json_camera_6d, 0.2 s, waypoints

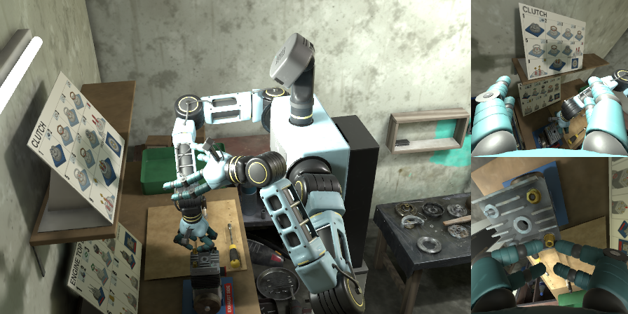R -121 284 1571, 5 78 62, -97 -11 22, 14, tips 19 -15 109, 19 15 109, -19 13 108, -19 -13 108. L -115 33 1164, -81 3 58, 40 -69 60, 112, tips 19 66 131, 19 -66 131, -19 -66 131, -19 66 131. Base. Camera 1305, -3 -83 -55
{"right": {"position": [-0.121, 0.284, 1.571], "rotation": [-0.238, 0.617, -0.750, -0.970, -0.108, 0.218], "gripper": 0.014, "thumb": [0.019, -0.015, 0.109], "index": [0.019, 0.015, 0.109], "middle": [-0.019, 0.013, 0.108], "ring": [-0.019, -0.013, 0.108]}, "left": {"position": [-0.115, 0.033, 1.164], "rotation": [-0.425, -0.720, -0.549, 0.400, -0.693, 0.599], "gripper": 0.112, "thumb": [0.019, 0.066, 0.131], "index": [0.019, -0.066, 0.131], "middle": [-0.019, -0.066, 0.131], "ring": [-0.019, 0.066, 0.131]}, "base": [0.000, 0.000, 0.000]}

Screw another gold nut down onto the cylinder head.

{"right": {"position": [-0.133, 0.285, 1.570], "rotation": [0.416, 0.567, -0.711, -0.909, 0.254, -0.330], "gripper": 0.013, "thumb": [0.019, -0.014, 0.109], "index": [0.019, 0.015, 0.108], "middle": [-0.019, 0.014, 0.109], "ring": [-0.019, -0.014, 0.109]}, "left": {"position": [-0.115, 0.033, 1.165], "rotation": [-0.424, -0.721, -0.548, 0.401, -0.692, 0.600], "gripper": 0.112, "thumb": [0.019, 0.066, 0.131], "index": [0.019, -0.066, 0.131], "middle": [-0.019, -0.066, 0.131], "ring": [-0.019, 0.066, 0.131]}, "base": [0.000, 0.000, 0.000]}
